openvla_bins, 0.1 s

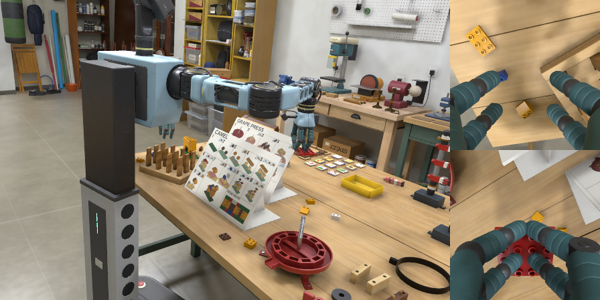R 280 -13 1384, -7 94 33, -15 -34 93, 0, tips 19 -5 131, 19 7 131, -19 11 132, -19 -10 132. L -307 -82 1940, -13 94 30, 42 33 -84, 45, tips 19 31 131, 19 -31 131, -19 -31 131, -19 31 131. Base. Camera 1501, 7 -94 -33

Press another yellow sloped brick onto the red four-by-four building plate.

118 120 147 127 135 130 0 128 128 128 128 128 128 128 128 128 128 128 128 118 131 125 128 108 123 103 128 128 128 128 128 128 128 128 128 128 128 128 128 128 128
